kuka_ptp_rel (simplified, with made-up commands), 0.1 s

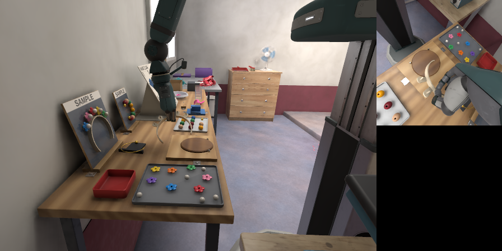R joints 0 67 91 31 -104, 515 -40 103, 2 -58 -81, -27 78 -57, 0, tips 18 38 107, 19 51 108, 6 44 67. Torso joints 867. Base. Camera 340 659 327, 15 -93 -34, -99 -17 1

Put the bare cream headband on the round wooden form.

PTP_REL {A1 -0.65, A2 0.71, A3 -0.51, A4 3.22, A5 -9.29}
